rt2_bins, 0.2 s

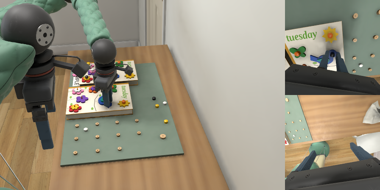R 494 -474 343, 0 0 -100, 0 -100 0, 110. L 642 -3 55, 0 0 -100, -42 -91 0, 23. Camera 595 -1037 775, 14 82 -56, 98 -18 -1

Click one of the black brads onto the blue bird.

0 128 128 128 128 128 128 0 128 128 128 128 128 128 196
